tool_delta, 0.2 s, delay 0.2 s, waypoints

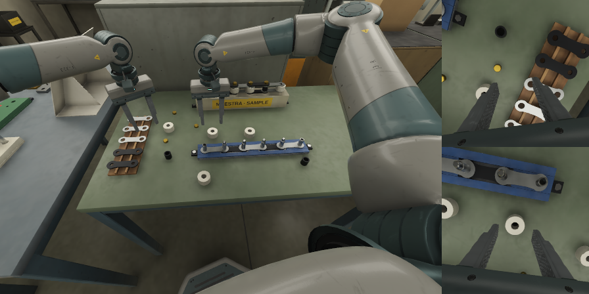R -36 449 532, 0 100 -1, -99 0 -11, 62. L -280 425 485, 0 100 0, -81 0 -59, 63. Camera 533, 0 75 66, 100 0 0

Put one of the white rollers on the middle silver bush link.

R500500515500499500500 L501500500500500500500
